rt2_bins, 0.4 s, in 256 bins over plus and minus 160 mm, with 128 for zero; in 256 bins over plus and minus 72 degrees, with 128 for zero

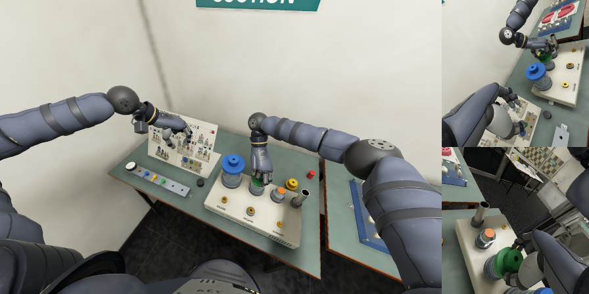R 485 -86 948, 0 0 -100, -94 -33 0, 51, tips 14 14 124, 24 80 125, 6 80 125, -10 41 66, -22 39 59. L 480 240 1080, 0 0 -100, -64 77 0, 34, tips 15 -22 125, 24 -71 125, 7 -71 126, -10 -41 65, -21 -39 60. Base. Camera 129 15 1472, 67 13 -73, 19 -98 0

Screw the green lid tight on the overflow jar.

0 128 128 128 128 128 128 154 128 132 128 128 123 128 128 122 128 128 128 128 128 128 128 128 128 128 128 128 128 166 128 128 128 128 128 128 128 128 128 128 128 128 128 128 128 128 128 128
